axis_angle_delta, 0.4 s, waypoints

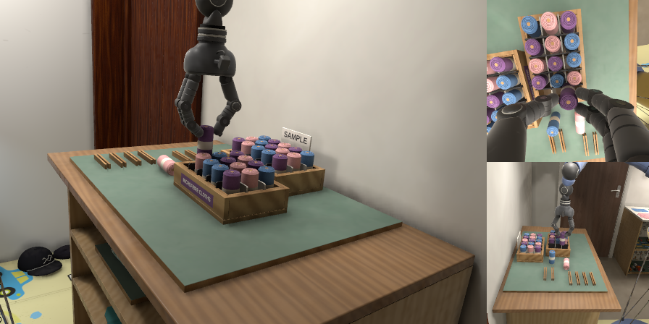R 661 -49 158, -1 -1 -100, -99 -10 1, 27, tips 0 -27 177, 15 22 178, -15 23 178. Base. Camera 479 -918 339, 29 92 -28, 96 -28 8

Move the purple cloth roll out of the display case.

position: 0.0 0.0 1.4; gripper: 1.0; thumb: 0.0 0.7 -0.2; index: 0.0 -0.4 -0.1; middle: 0.0 -0.5 -0.2
base: 0.0 0.0 0.0
